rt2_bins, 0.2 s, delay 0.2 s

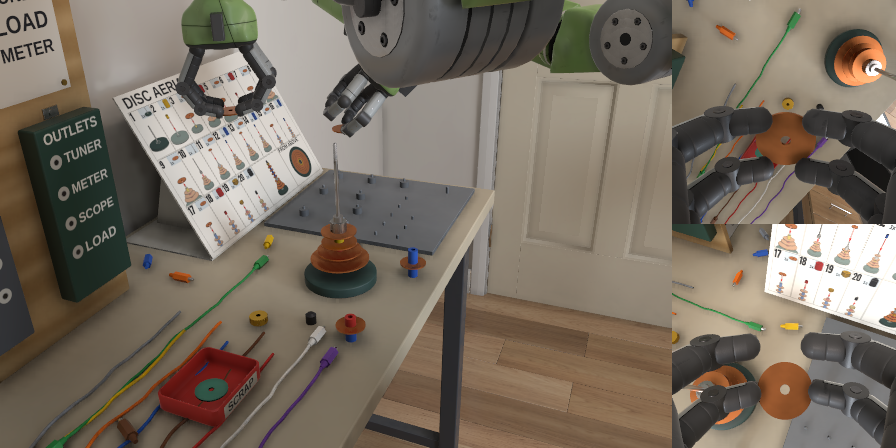R 671 -135 224, 49 50 -71, 72 -69 1, 24, tips 18 -21 129, 18 18 129, -18 24 131, -18 -24 130. L 655 55 280, 0 0 -100, -56 -83 0, 18, tips 18 18 131, 18 -15 131, -18 -14 131, -18 15 130. Base. Camera -74 488 520, 69 -57 -44, -65 -76 -4

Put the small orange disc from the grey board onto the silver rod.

0 108 151 134 129 129 158 208 128 128 128 128 128 128 128 128 128 128 128 128 128 128 128 128 128 128 250 128 128 128 128 128 128 128 128 128 128 128 128 128 128 128
